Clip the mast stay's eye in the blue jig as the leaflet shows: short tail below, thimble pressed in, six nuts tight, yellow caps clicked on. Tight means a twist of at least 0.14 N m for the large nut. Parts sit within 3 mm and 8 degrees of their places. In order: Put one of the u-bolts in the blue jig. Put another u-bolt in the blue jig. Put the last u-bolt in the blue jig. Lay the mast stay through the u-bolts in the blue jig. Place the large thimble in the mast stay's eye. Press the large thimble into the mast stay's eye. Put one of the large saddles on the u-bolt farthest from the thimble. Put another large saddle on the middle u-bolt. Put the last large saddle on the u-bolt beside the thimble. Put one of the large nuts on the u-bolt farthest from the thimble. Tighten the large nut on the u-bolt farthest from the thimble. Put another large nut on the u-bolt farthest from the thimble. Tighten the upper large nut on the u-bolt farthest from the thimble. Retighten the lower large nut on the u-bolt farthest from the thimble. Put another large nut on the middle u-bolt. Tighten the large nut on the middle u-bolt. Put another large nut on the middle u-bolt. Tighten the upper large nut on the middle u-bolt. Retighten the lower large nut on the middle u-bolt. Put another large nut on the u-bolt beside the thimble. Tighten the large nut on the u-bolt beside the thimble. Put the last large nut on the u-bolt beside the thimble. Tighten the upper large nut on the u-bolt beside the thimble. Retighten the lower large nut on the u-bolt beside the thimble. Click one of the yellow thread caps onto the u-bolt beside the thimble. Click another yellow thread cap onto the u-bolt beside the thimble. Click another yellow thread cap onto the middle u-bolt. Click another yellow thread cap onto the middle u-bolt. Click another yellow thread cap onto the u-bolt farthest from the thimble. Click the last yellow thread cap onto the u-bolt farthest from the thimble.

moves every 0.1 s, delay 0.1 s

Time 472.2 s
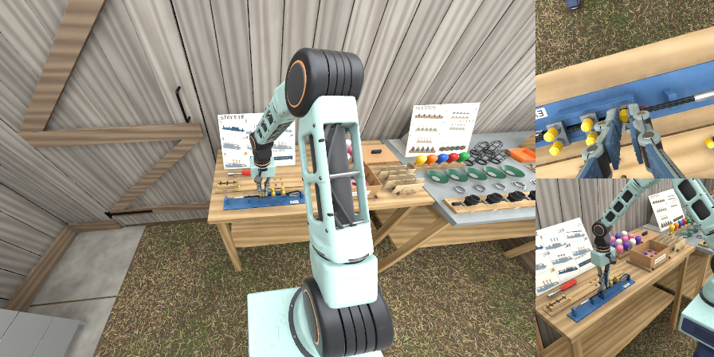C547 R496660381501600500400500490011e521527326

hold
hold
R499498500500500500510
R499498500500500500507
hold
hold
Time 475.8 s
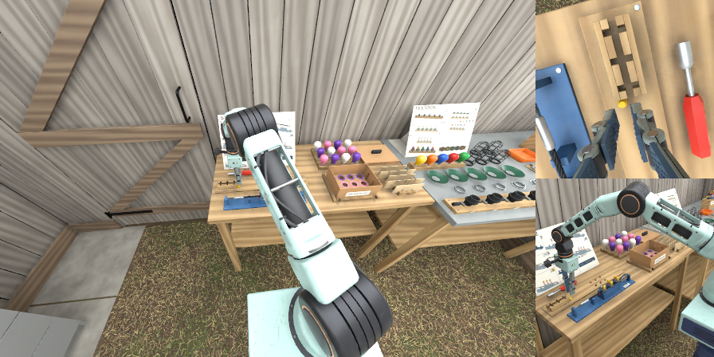C547 R465667407500600500490500600019e492553336

hold
hold
R501507499
R502515498
R502517498
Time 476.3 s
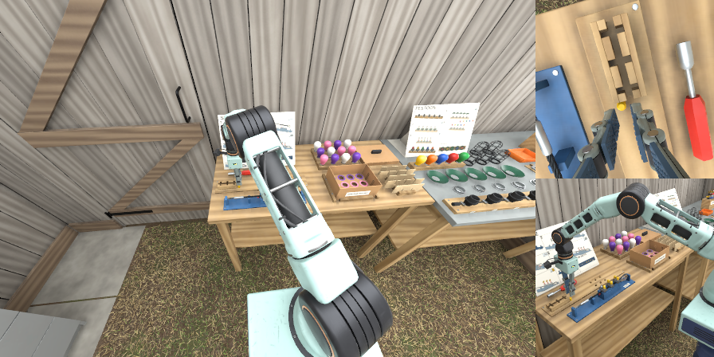C547 R465670407500600500490500600019e492554337

R501515499
R500511500
R500507500500500501500
hold
hold
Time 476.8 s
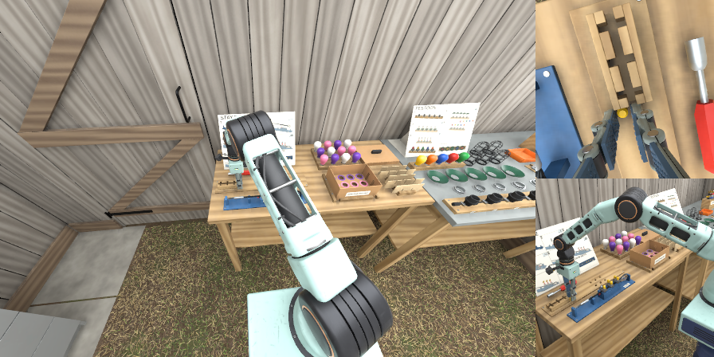C547 R465675406499600500490500600019e492557338

hold
R500500500500500500481
hold
hold
hold
hold
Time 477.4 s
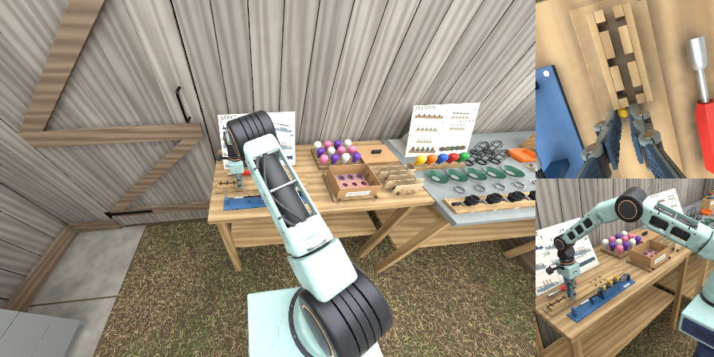C547 R465675406499600500490500600012e492557338

hold
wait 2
R500489500
R501479499500498500500
R504479498500493500500
R508487496500488499500
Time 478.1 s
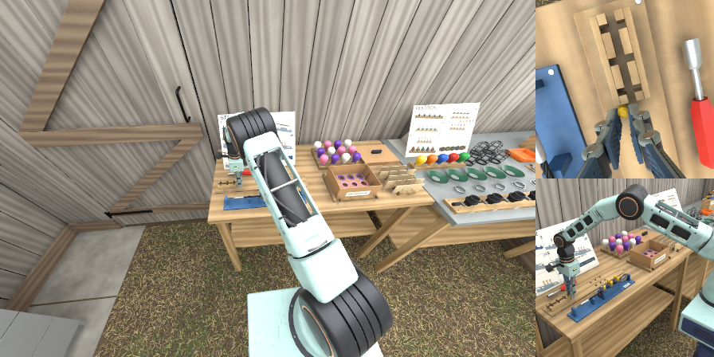C546 R466670406499600500488499599012e493552336

R511491495500484499500
R511493493500482500500
R512494494499482500500
R512494494499482499500
R511495493500482499500
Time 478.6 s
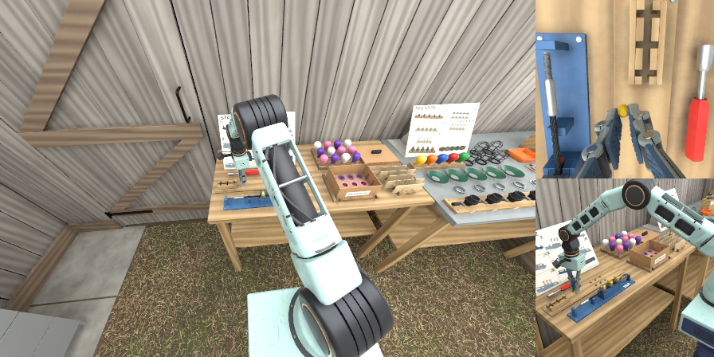C547 R472665403500600500457500590012e499546335

R512494494500483500500
R512494494500483500500
R512494495500482500500
R511495494499482500500
R512494494499482499500
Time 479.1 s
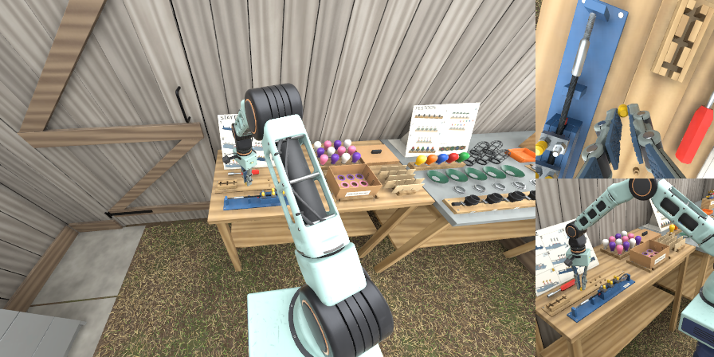C547 R477662400500600500432500573012e504541334

R512495493500482499500
R512494494500482500500e516490497
R511494494500482500500e517491498
R512494494500483500500e514492497
R512494494500482500500
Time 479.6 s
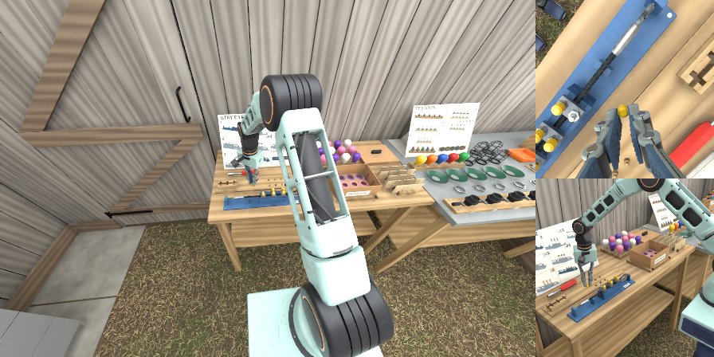C547 R484659397500600500411500546012e511536332

R512494494499482500500
R512494494499482500500
R512495494500482499500
R511495493500483499500
R511495494500483500500
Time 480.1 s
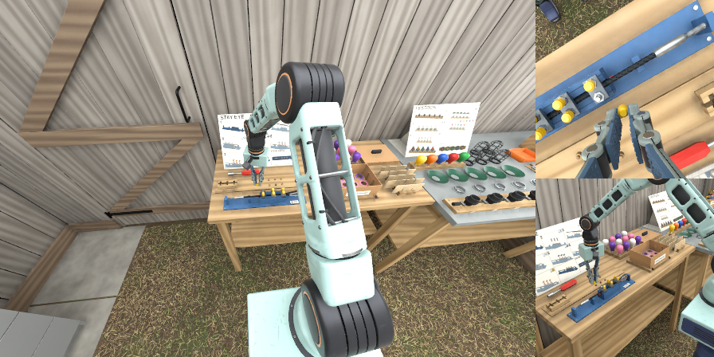C547 R491656393500600500401500510012e519530329

R509500495500486500500
R507503497500490500500
R503503498500494500500
R501501500
hold
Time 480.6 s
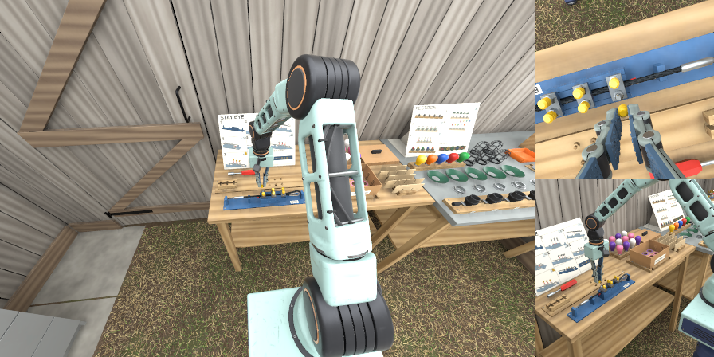C547 R494656391500600500401500490012e522529329

R500500500
R500500499
R501501496
R503503493
R503506494500501500500
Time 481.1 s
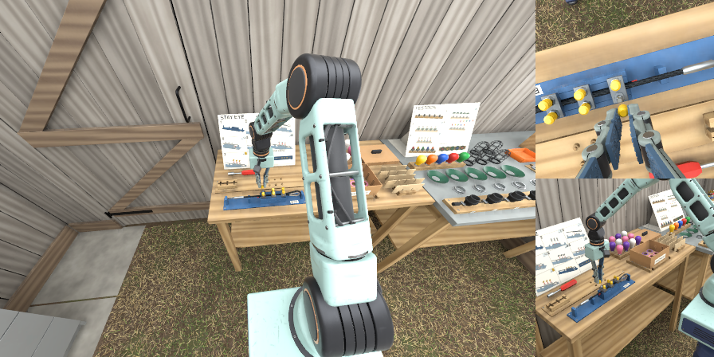C547 R495656389500600500400500490012e522529328

R502508496
R500508498
R500505499
R500502500
hold
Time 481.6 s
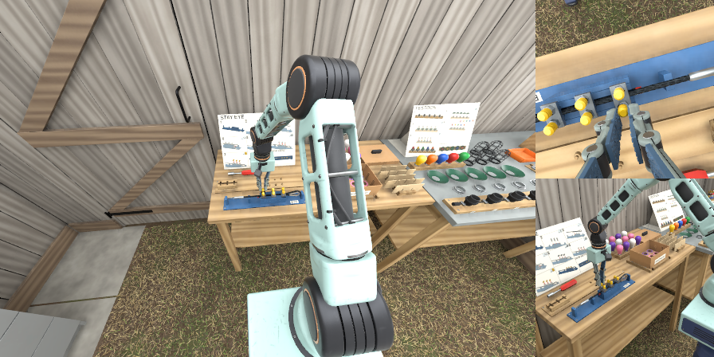C547 R496659388500600500400500491012e522530329

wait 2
R500501500
R500503500
R500505500
R500506501
R500507500
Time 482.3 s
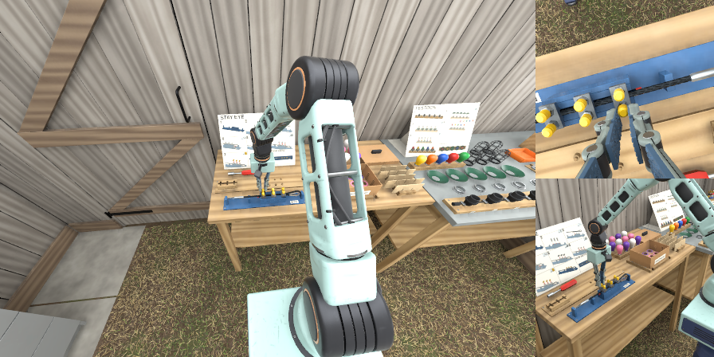C546 R495660389500600500400500491012e522530330

R500508500
hold
hold
R500505500
R500503500
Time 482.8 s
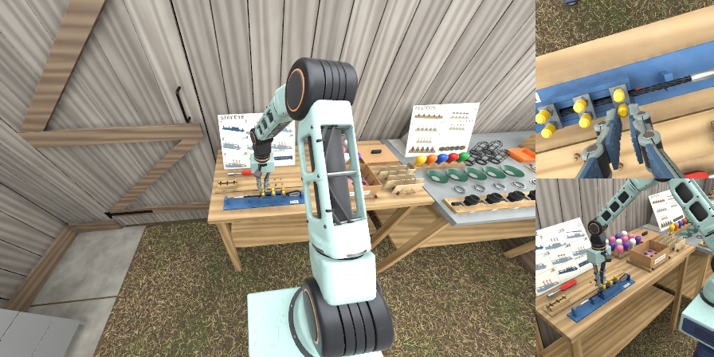C546 R495661389500600500400500491012e522531330

R500500500
R500498500
hold
R500498500
hold
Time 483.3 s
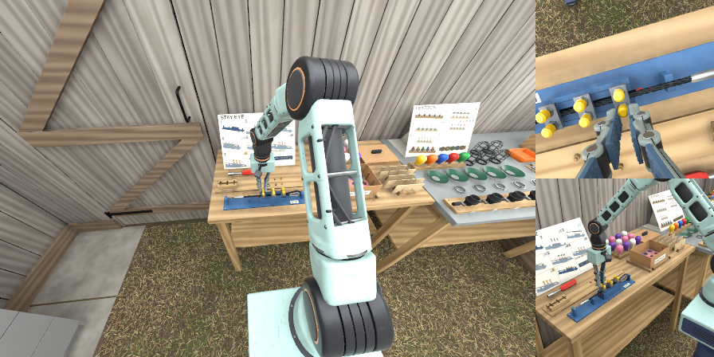C547 R496660388500600500400500491012e522530329

hold
R500498501500500499510
R500498501500500499507
R500499500500500500500
hold
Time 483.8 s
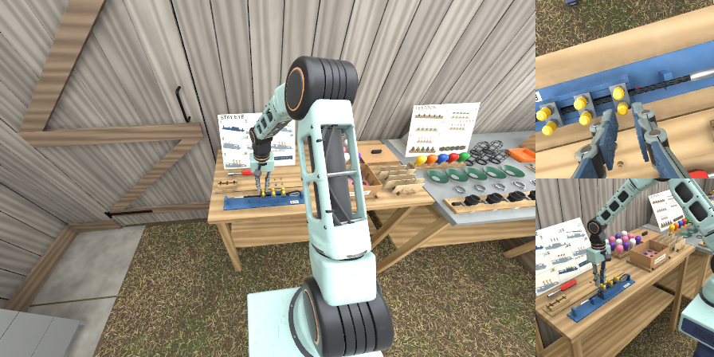C547 R495660388501600500400500491019e522530329

hold
hold
R500492500
R500482500
R500470501
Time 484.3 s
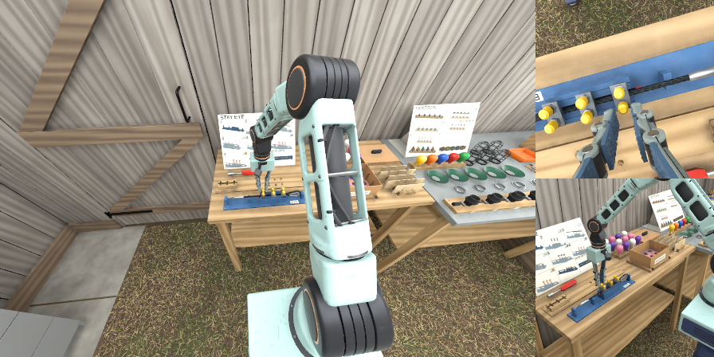C547 R496656388500600500400500491019e522528327

R500462503500500500521
R499455509
R499455514
R499465513
R499476509
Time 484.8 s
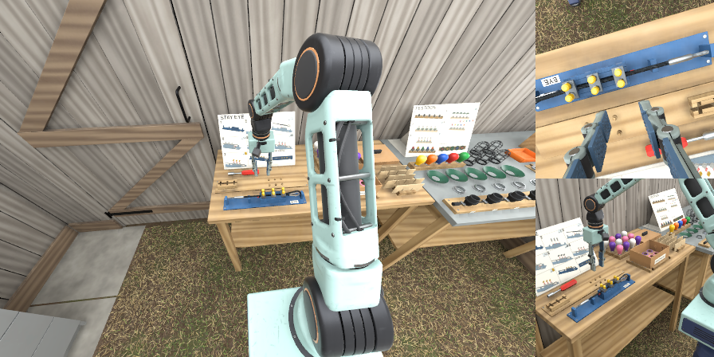C547 R495634393500600500400500491040e524522321

R500487505
hold
hold
hold
hold
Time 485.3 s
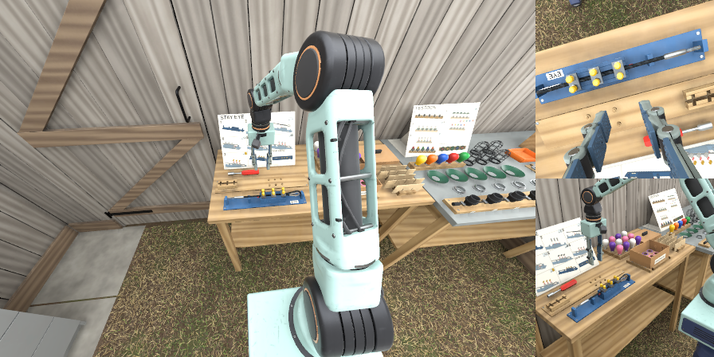C547 R495631394500600500400500491040e524522321

hold
hold
hold
hold
hold
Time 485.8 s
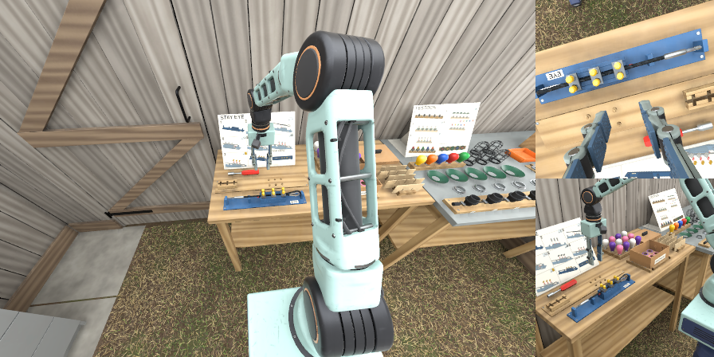C547 R495631394500600500400500491040e524522321

hold
hold
hold
hold
hold
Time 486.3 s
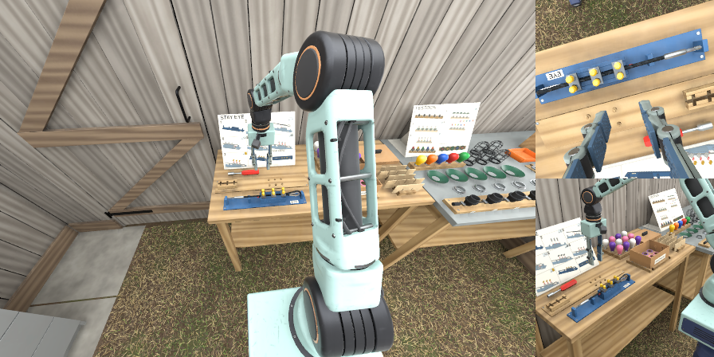C547 R495631394500600500400500491040e524522321

done
